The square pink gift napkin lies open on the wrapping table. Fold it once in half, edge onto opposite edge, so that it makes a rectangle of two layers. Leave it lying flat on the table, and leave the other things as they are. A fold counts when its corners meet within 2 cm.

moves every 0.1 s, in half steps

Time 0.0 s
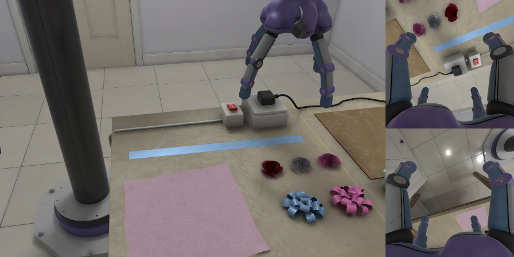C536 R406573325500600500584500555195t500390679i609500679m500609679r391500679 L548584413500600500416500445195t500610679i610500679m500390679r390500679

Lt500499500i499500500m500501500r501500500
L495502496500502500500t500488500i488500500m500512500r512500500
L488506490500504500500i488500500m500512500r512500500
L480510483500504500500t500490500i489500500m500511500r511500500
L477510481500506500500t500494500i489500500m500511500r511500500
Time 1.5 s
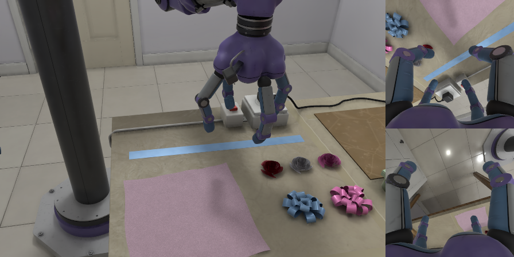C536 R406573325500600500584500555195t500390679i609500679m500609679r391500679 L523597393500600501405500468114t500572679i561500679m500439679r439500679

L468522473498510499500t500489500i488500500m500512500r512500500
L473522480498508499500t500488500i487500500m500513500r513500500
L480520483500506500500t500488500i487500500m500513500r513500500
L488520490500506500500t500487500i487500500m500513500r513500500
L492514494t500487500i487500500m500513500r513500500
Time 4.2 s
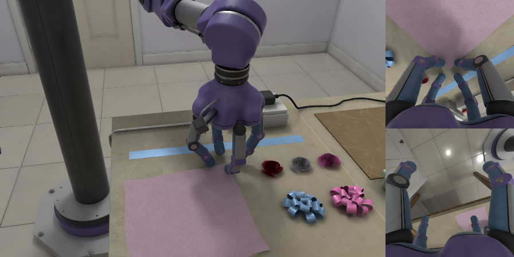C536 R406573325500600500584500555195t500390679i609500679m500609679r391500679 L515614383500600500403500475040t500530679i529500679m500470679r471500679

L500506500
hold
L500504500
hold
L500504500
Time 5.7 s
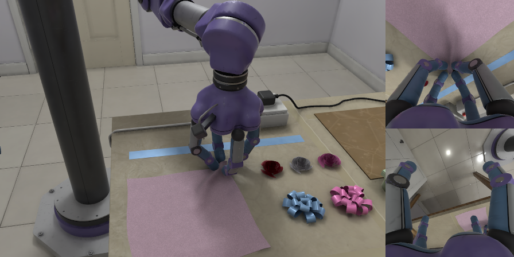C536 R406573325500600500584500555195t500390679i609500679m500609679r391500679 L514616381500600500403500475018t500519678i519500678m500480679r481499679

L495506493t500496500i496500500m500505500r505500500
L495506493t500496501i496500501m500505500r505500500
L494506495t500497501i496501501m501505500r505501500
Lt500496500i496501500m501505500r505501500
Lt500496500i496501500m500505500r505501500
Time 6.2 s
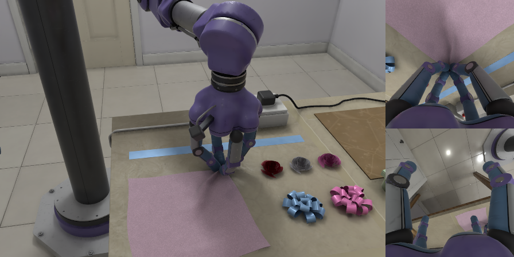C536 R406573325500600500584500555195t500390679i609500679m500609679r391500679 L514615380500600500403500475006t500513679i513499679m500487679r487500679

Lt500495500i495501500m500505500r506500500
Lt500495500m500506500r506500500
Lt500494499i493500499m500508500r509500500
Lt500493499i491500500m499510500r503500498
Lt500491500i490500500m499504497
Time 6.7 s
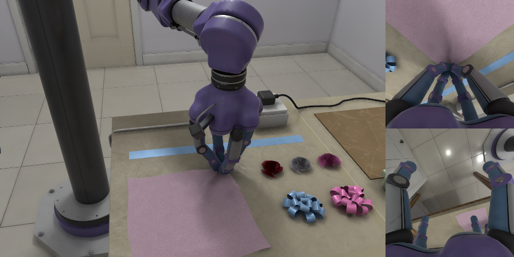C536 R406573325500600500584500555195t500390679i609500679m500609679r391500679 L514614380500600500403500475001t500510682i511500683m500490683r488500682

L499514502t500490498i487500497m499509496r509500496
Lt500484490i477500488m500524488r527500490
Lt500476483i464501478m501538479r540501480
Lt500471479i457501471m501544472r545500472
L500500500500500500500i458500472m501543471r544500471
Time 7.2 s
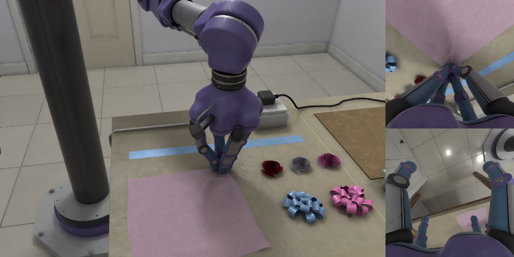C536 R406573325500600500584500555195t500390679i609500679m500609679r391500679 L514615380500600499403500475000t500511682i508501683m500492683r491501683

L499498502t500470480
L498494496
L500488484502500501500
L501480472
L499480467
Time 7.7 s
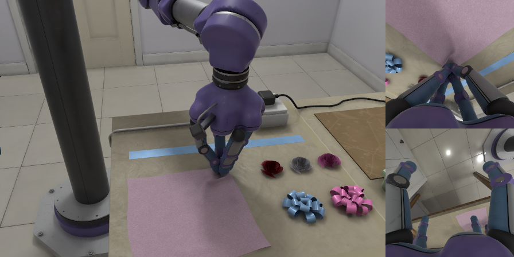C536 R406573325500600500584500555195t500390679i609500679m500609679r391500679 L514612377500600500403500475000t500511682i508501683m500492683r491502683

L494480464499500502500
L491480461499500504500
L485482459499500504500
L477484457498500506500
L467488456498500506500t500495496i498499496m500503496r503498496
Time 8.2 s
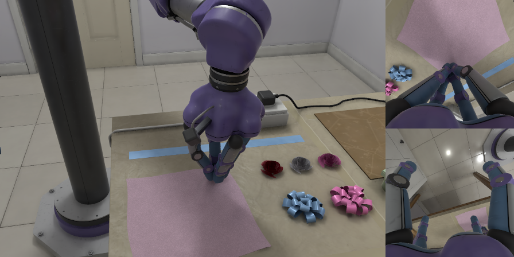C536 R406573325500600500584500555195t500390679i609500679m500609679r391500679 L509607365495600499403495475000t500511682i508501683m500492683r491502683

L459494455498500509500
L451498459498500509500
L443498462497500510500t500488493i485499490m501514490r515499490
L437500470498500512500t500489494i486500491m501514491r514499491
L436500477497500513500t500494497i491500495m501508495r508499495
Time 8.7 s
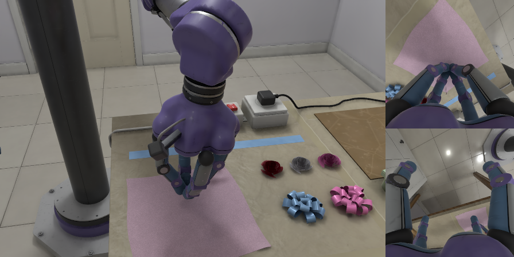C536 R406573325500600500584500555195t500390679i609500679m500609679r391500679 L494607355486599498404486475001t500510680i511499681m500489681r489499681

L436500485497500510500m501509495
L439500495497500510500t500494497i491500495r509499495
L442500503498500512500
L448500511498500509500r509499495
L455500516499500507500i491500495
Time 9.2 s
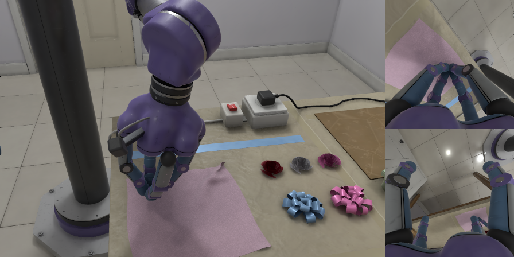C536 R407573325500600500584500555195t500390679i609500679m500609679r391500679 L478606355478597496406477475001t500510680i511499681m500488681r489499681

L461502522500500506500t500495497m501509495
L472502524499500504500r508499495
L476500525
L481500526500500503500t500495497
L485500527i492500495
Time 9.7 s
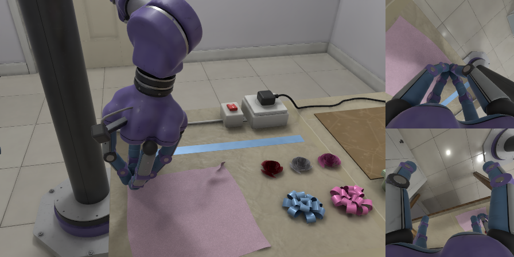C536 R406573325500600500584500555195t500390679i609500679m500609679r391500679 L471606362475597495407474475001t500510680i511499681m500488681r489499681

L491502523
Li492501495
L499500502t500496497m500508495
Lr507500496
Li492501496
L506498502t500497498i495501497m500506496r505500497
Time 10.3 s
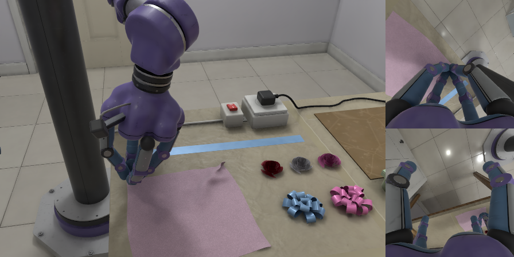C536 R406573325500600500584500555195t500390679i609500679m500609679r391500679 L471606364475597495407474475002t500510679i511499680m500488681r489499680

L519492508503500497500t500507499i504501498m501496498r495500498
L535488517502500494500t500517500i519501501m501482501r481500501
L547486522501500493500t500521500i521500500m501477502r479500500
L556490529502500491500i516500500m500484500r484500500
L568490534502500488500t500507500
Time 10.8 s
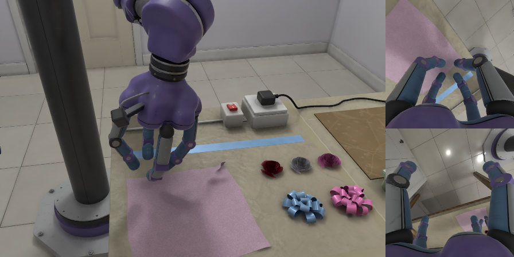C536 R406573325500600500584500555195t500390679i609500679m500609679r391500679 L481604369480598496405480475041t500530679i530500680m501469681r470499679

L581488537503500487500t500501500i502500499m499499498r498500499
L588488541503500487500m499500499
L589492544504500485500t500499500i499500500m500501500r501500500
L584496543504500485500t500499500m500501500
L577496536503500487500r501501500
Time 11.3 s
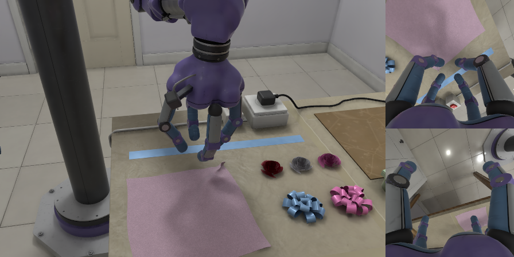C536 R406573325500600500584500555195t500390679i609500679m500609679r391500679 L504601380492600498404492475042t500531679i531500679m500469679r469499679

L568500531503500490500t500499500
L553506527502500491500t500499500i499500500m500501500r501501500
L540512521502500494500r501500500
L527512512502500494500
L515506504
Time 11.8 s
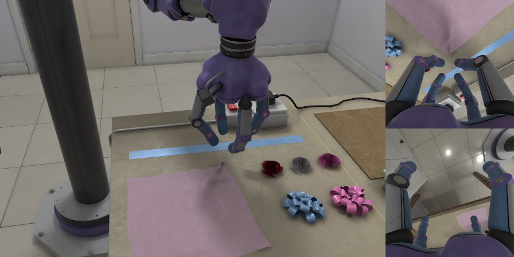C536 R406573325500600500584500555195t500390679i609500679m500609679r391500679 L517603387499600500403499475040t500530679i530500679m500470679r470500679

hold
hold
hold
L495506496
L494516492
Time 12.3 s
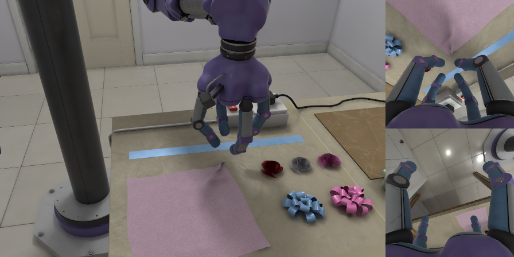C536 R406573325500600500584500555195t500390679i609500679m500609679r391500679 L517604386500600501403500474040t500530679i530500679m500470679r470500679

L490526487
L489532485500498500500
L487534484497498500500
L490536487497498500500
L494532492
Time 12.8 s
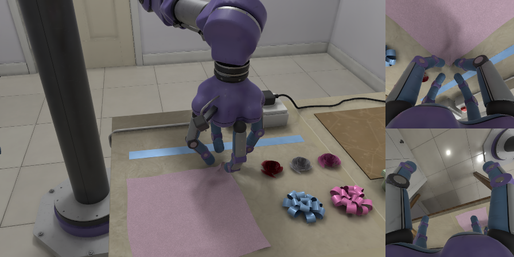C536 R406573325500600500584500555195t500390679i609500679m500609679r391500679 L515613382500600500404500473040t500530679i530500679m500470679r470500679

L497522495498498499500
L498510499
hold
hold
hold
L500502500
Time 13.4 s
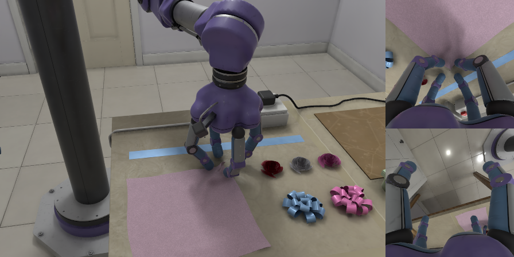C536 R406573325500600500584500555195t500390679i609500679m500609679r391500679 L514615382500600500404500472040t500530679i530500679m500470679r470500679

L500504500
L500504500
L500504500
L500504500
hold
L500506500
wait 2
Lt500496500i496500500m500505500r505500500
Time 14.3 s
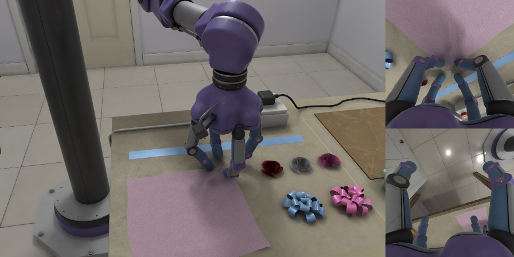C536 R406573325500600500584500555195t500390679i609500679m500609679r391500679 L514616382500600499404500472039t500529679i529500679m500470679r470500679

L498504499
L497506497t500496500i496500500m500505500r505500500
L495506496t500496500i496500500m500505500r505500500
L495506496t500496500i496500500m500505500r505500500
L497506495t500496500i496500500m500505500r505500500
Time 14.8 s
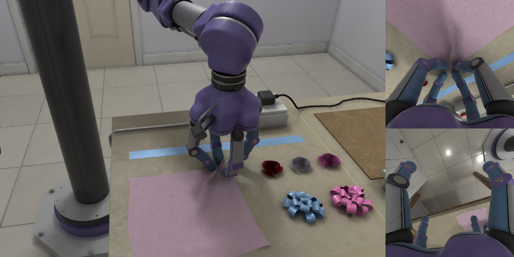C536 R406573325500600500584500555195t500390679i609500679m500609679r391500679 L514616381500600500404500472024t500522678i522499678m500478679r478500679

L497506495t500496500i496501500m500505500r505500500
L495504496t500497501i496501501m500505500r505500500
L495506496t500497501i496501501m500505500r505500500
L495506496t500496500i496500500m500505500r505500500
L495506496t500496500i496500500m500505500r505500500
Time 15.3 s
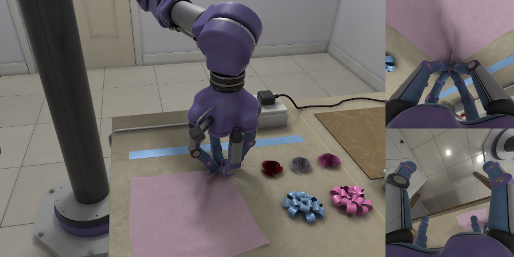C536 R406573325500600500584500555195t500390679i609500679m500609679r391500679 L513616380500600499404500472010t500515678i515500678m500485679r485500679

L495506496t500496500i496500500m500505500r505500500
L495506496t500496501i496500501m500505500r505500500
L497506497t500496500i495501500m500506499r506500499
Lt500494500i494501500m500507499r507500499
Lt500493499i495501499m500509500r508500500
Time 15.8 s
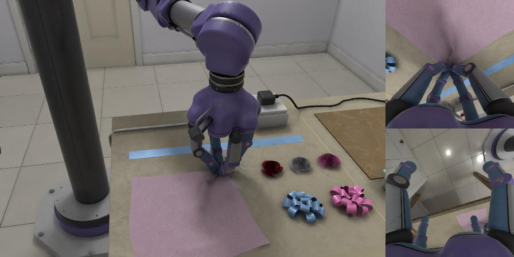C536 R406573325500600500584500555195t500390679i609500679m500609679r391500679 L513615379500600499404500472004t500512681i513499681m500488681r488500681

L499508502t500492499i498501499m500510500r503500499
Lt500490495i487502494m500512493r513500493
L496510502t500482489i473502485m500526484r527498484
L496510502t500474483i462502475m500537475r539498476
Lt500473482i461502472m500540473r541499473
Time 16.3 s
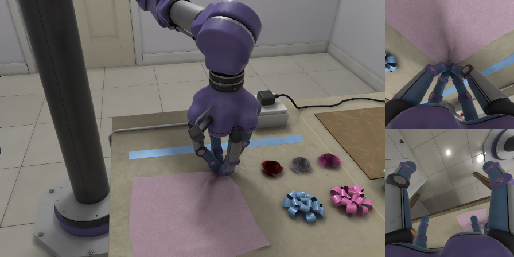C536 R406573325500600500584500555195t500390679i609500679m500609679r391500679 L513615379501600500404501472000t500510681i512498681m500491682r489501682

Lt500473482
hold
L500498500500500500500
L497496500
L498490493500500503500
L501486483
